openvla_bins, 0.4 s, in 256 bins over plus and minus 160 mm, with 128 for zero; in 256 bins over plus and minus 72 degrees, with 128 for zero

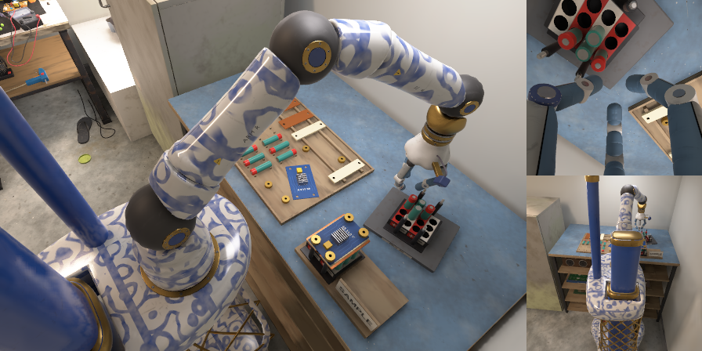R 351 14 786, 0 62 78, -85 -41 33, 30, tips 0 -23 147, 20 11 147, -21 12 147. Base. Camera 1597, 2 -61 -79

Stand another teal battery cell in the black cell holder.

70 88 158 128 133 134 54 128 128 128 128 128 128 128 128 128 128 128 128
